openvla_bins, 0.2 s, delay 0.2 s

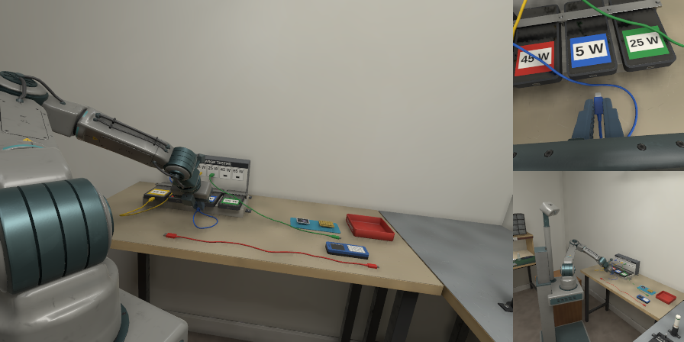R -188 113 873, 3 59 81, 98 13 -14, 11. Base. Camera 401, 9 -96 -25

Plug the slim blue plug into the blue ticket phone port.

128 128 129 128 127 127 0 128 128 128
